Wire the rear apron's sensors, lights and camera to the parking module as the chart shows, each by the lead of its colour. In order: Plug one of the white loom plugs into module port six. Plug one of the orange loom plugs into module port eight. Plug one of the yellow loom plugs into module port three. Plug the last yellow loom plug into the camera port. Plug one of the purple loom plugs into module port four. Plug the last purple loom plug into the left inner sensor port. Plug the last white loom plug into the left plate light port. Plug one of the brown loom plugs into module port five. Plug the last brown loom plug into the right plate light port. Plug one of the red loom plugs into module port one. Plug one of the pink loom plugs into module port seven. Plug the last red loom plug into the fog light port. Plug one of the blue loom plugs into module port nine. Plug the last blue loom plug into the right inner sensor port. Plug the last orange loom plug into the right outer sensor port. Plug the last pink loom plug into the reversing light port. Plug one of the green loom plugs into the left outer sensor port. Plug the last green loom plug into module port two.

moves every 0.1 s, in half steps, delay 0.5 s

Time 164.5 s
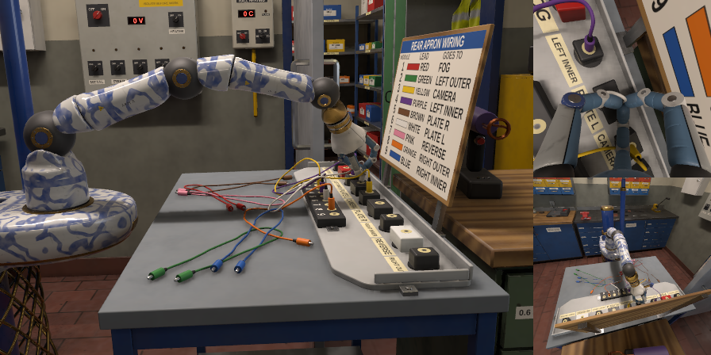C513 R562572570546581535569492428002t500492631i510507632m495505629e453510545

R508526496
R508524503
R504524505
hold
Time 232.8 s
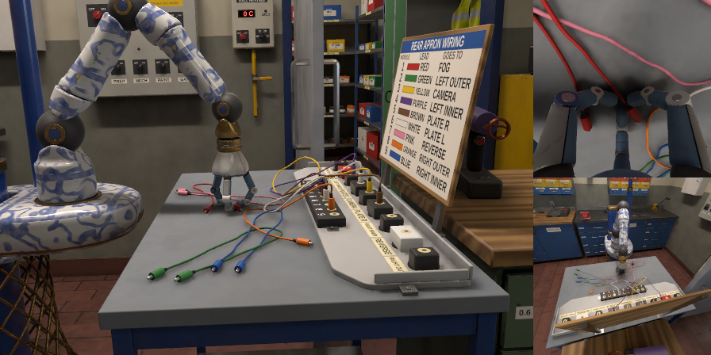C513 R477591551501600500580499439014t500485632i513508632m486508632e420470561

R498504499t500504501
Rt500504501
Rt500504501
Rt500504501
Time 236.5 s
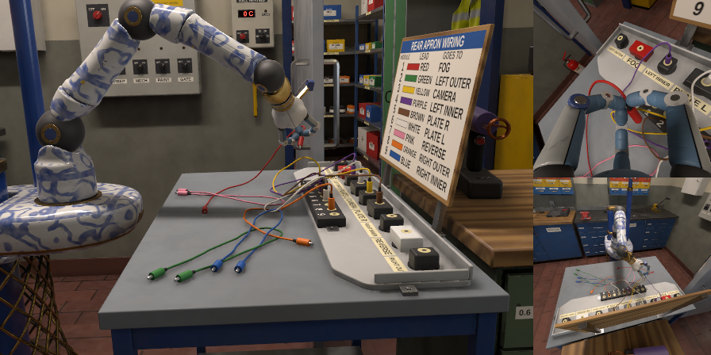C513 R529551588536559572523569432004t500497632i513508632m489505631e435482551

Rt500502499i497498499m501500500
hold
hold
R493514493
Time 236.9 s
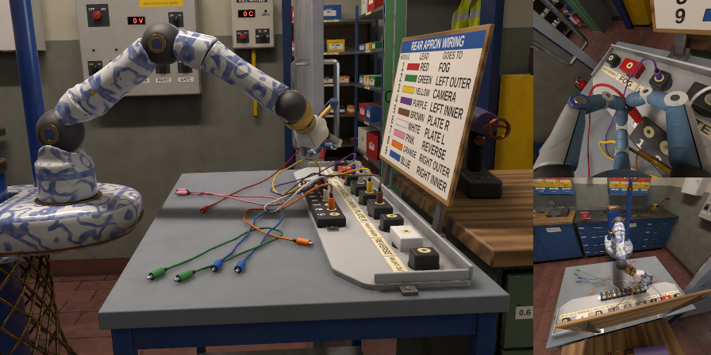C513 R538562589539550577519578440004t500497632i513508632m489506631e442492548

R485528487e502504497
R486530493
R493524503i496498498
R497522505
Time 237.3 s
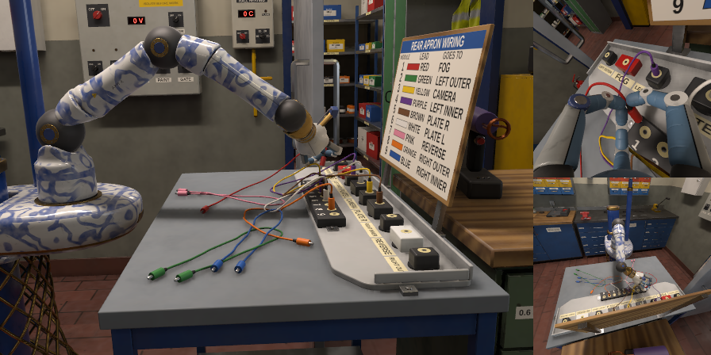C513 R538564589540550577519578440004t500497633i513508633m489506632e443492548

R497522505
R494514501493500503500
R495504494486500507500
R492498487478500511500
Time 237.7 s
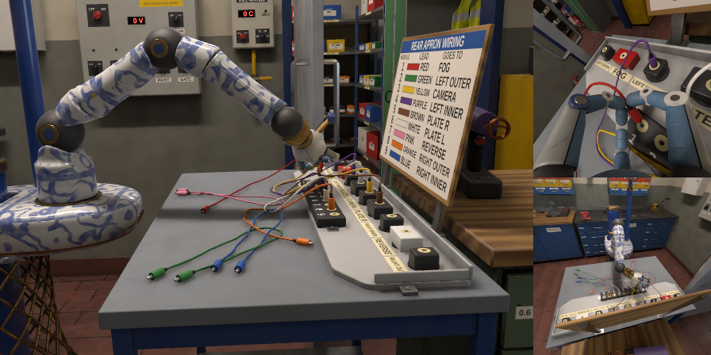C513 R536569588540550577519578440004t500497633i513508633m489506632e443494547

R492496483473500515500
R492496480469500517500t500503498m502500499
R492496480469500517500
R494500481471500514500i495498497m502499498
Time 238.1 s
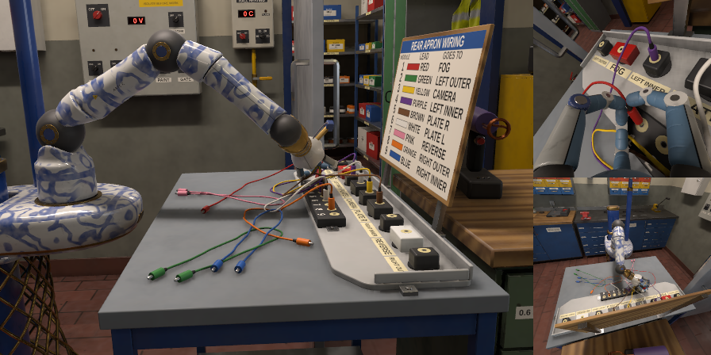C513 R535573588539553575517576437004t500497633i513508633m489506632e443493549

R494500484475500512500
R495502489484500509500m502499499
R498502496
hold
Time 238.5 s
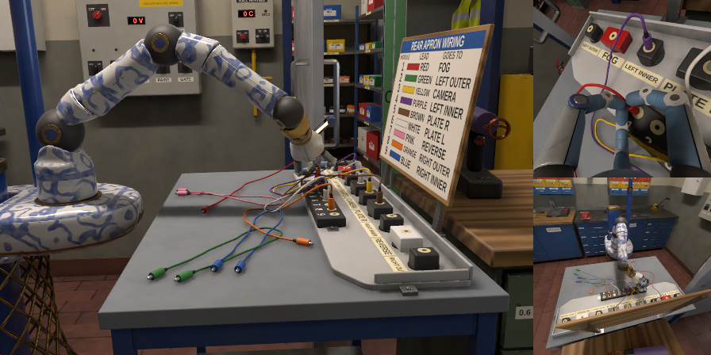C513 R533572584532571563510563423004t500497633i513507633m489506632e441490556

hold
R501508503t500505497i493496496m504498497
R499516502t500506496i492496495m505497496
R498520503i491495494m506497496
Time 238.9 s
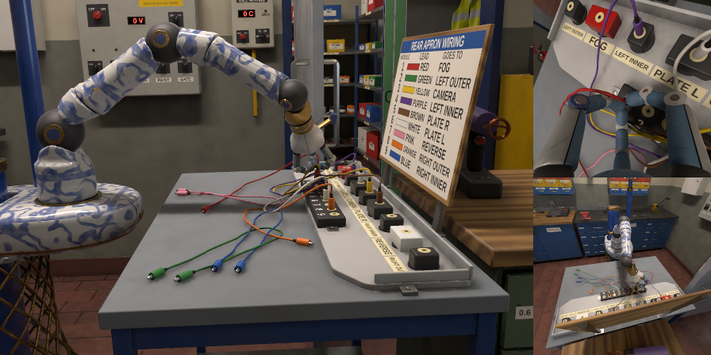C513 R532572581527582551506552415004t500497632i513507633m490506631e441489560

R497524505t500507496
R499526509i490495495m506497496
R499528512t500508495i489495494
R503526509i488495494m507496495
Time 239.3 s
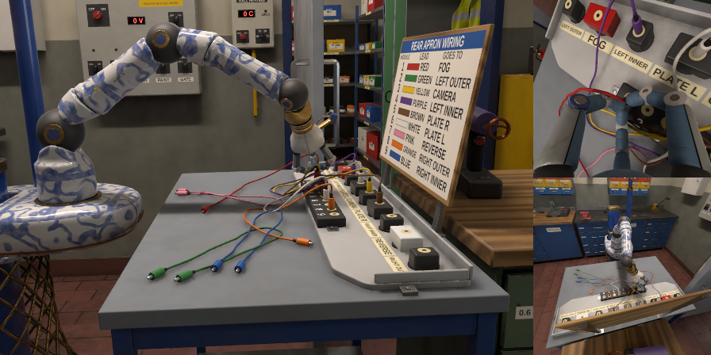C513 R532572581527582551506552415003t500497632i513507632m490505631e441490560

R507528505t500509495i487494493
R506526499m508495495
R501526498t500510495i486494492m509495495
R497526501t500510494i485494491
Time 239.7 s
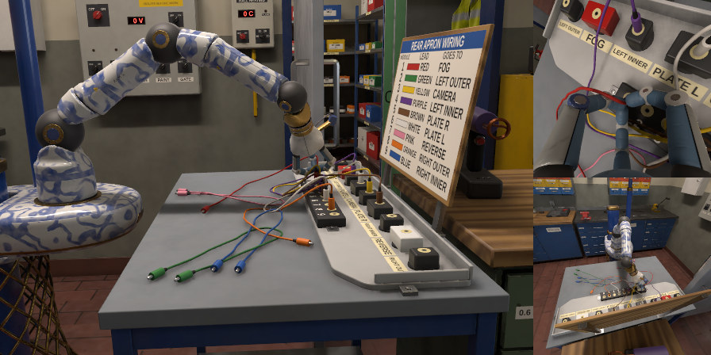C513 R532574581527581551506552415003t500497631i514506631m491505630e441490560

R495526504
R498524506
R502524508
R504524508
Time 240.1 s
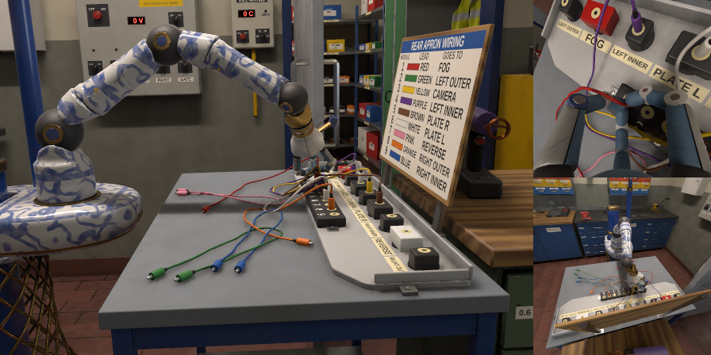C513 R532574581527582551506551414003t500497631i514506631m491504629e442491560

R504524505
hold
hold
R501512506t500508497i488495494m507497497
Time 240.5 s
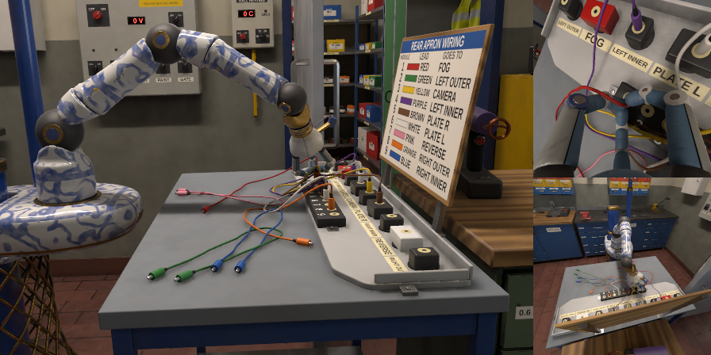C513 R532574581527582551506551414003t500497631i514505631m491505629e441490560

R501500506t500507497i490496495m505498498
R502496504t500506498i491497496m504498499
R501496503t500505498i492497496m503498499
Rt500499499i495498497m501499499
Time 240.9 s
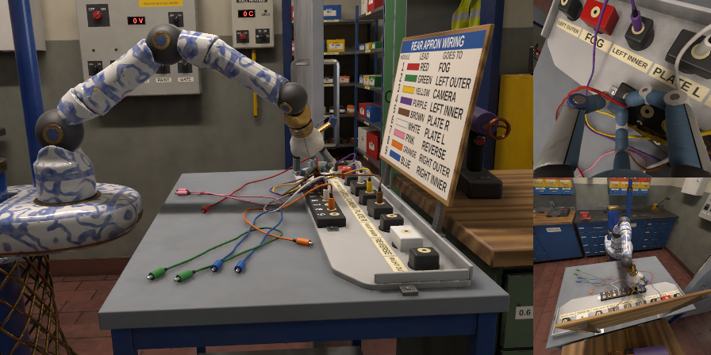C513 R532574581527582551506551414003t500497630i514506631m491505629e442491560

Rt500490500i500501499m496502501
Rt500483502i504503500m492504502
Rt500484502m493505502
Rt500490500m495504502
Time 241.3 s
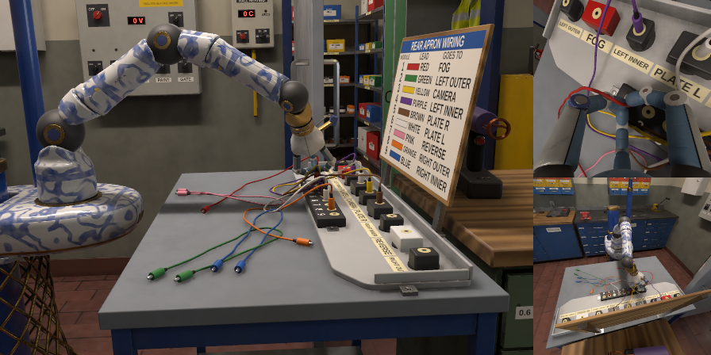C513 R532573582526582551505552414002t500498632i513507633m491505631e441490560

hold
Rm499500500
hold
hold
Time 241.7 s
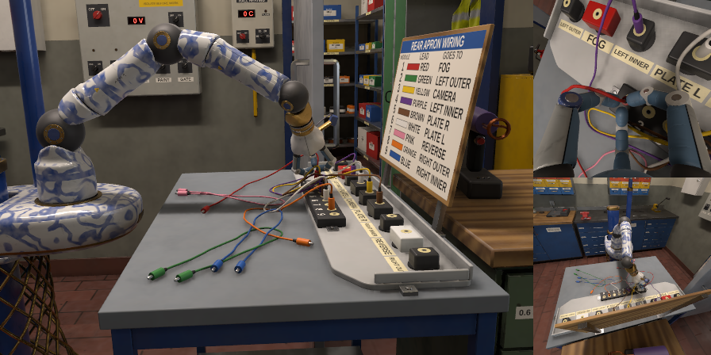C513 R532573582526582551505552415019t500482634i516509632m485508632e441490560

R498496496
R485480483t500501500
R469464464
R445460446
R428466432t500501500
R425474432
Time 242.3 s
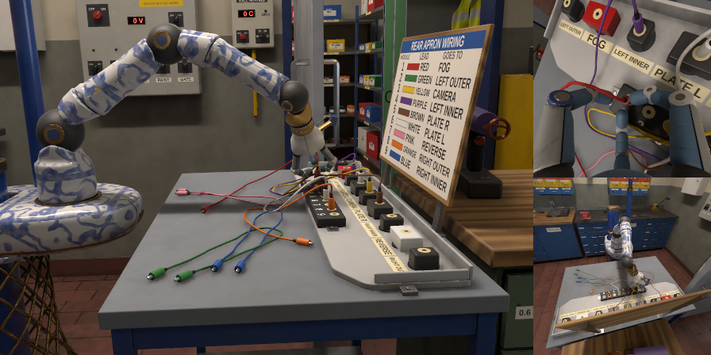C513 R532573582526582551505552415024t500478632i517510633m483509632e441490560

R433484442
R460492466
R486498488
hold
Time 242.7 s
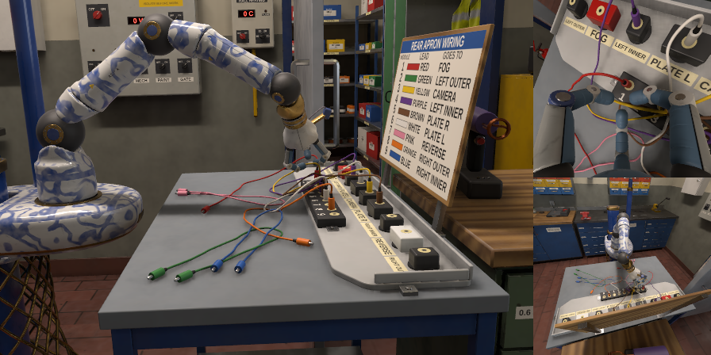C513 R523566573527581551506552415024t500479632i517510633m483509633e432480556

hold
hold
hold
hold
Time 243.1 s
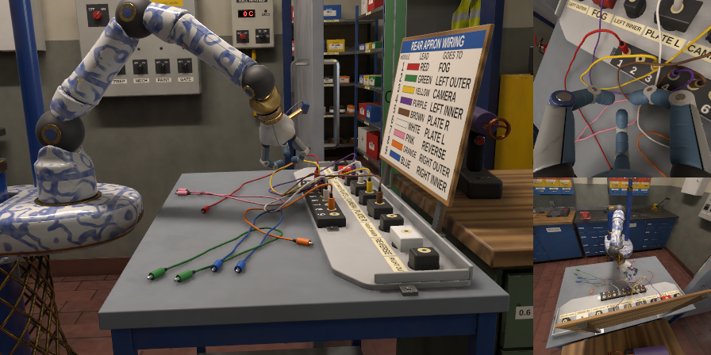C513 R512563563527581551506552415024t500480632i517510633m483510633e426475553

hold
hold
R517486507491492496500
R536472515478482493500
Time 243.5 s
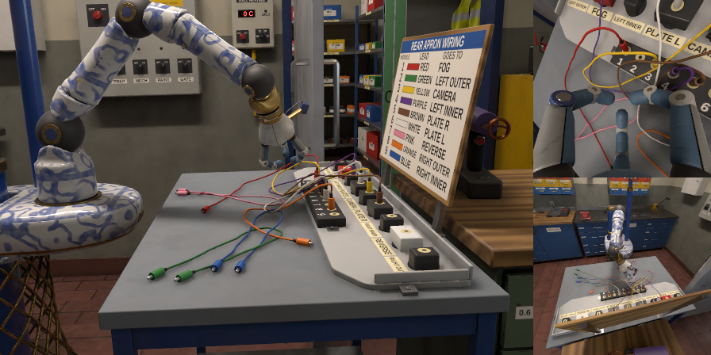C513 R512563563526582551505552415024t500480632i517510633m483510633e427475553

R545472526466466489500
R545480533454452486500
R546490539446442487500
R544494545442436492500
